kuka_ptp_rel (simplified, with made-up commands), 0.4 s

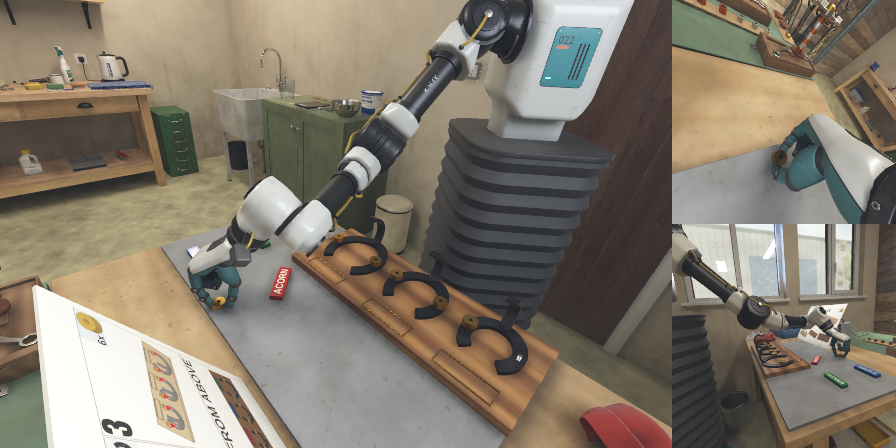R joints 25 36 52 -4 -70 76, 424 -653 25, 0 0 -100, 3 -100 0, 10, tips 15 28 124, 16 63 125, 7 43 74, -10 40 65, -21 40 59. Torso joints 442. Base. Camera 844 -423 447, -87 -5 -50, -8 100 5

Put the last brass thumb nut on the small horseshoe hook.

PTP_REL {A1 -1.85, A2 1.35, A3 6.78, A4 1.49, A5 -4.61, A6 -0.85}
GRIP(0.0)
SET_thumb({thumb_x 0.8, thumb_y 6.5, thumb_z -2.7})
SET_index({index_x 0.6, index_y -6.4, index_z -2.7})
SET_middle({middle_x 0.0, middle_y 0.2, middle_z -2.1})
SET_ring({ring_x 0.0, ring_y 0.0, ring_z -2.1})
SET_little({little_x 0.9, little_y 1.0, little_z -2.2})
